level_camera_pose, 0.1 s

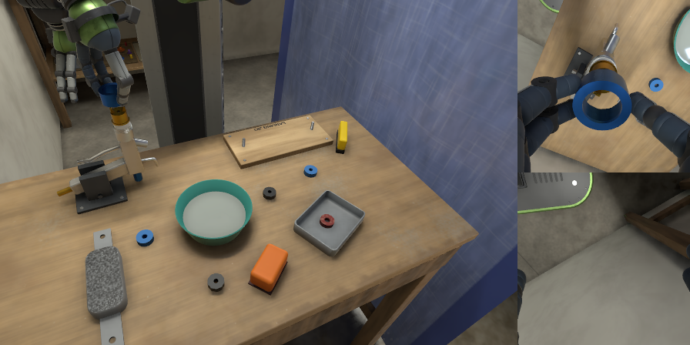R -424 457 756, 0 98 -18, 3 -18 -98, 126, tips 0 -75 146, 12 74 147, -12 74 147. L -240 325 521, 0 100 0, 77 0 -64, 36, tips 0 27 145, 12 -26 146, -12 -26 146. Camera 563, 4 70 71, 100 -6 0
R394614439500598482503482402126t500500500i500500500m500500500 L440581380500600500577500436036t500500500i500500500m500500500

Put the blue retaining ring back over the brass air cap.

L440583380500600500577500436021t500488497i500511497m500511497
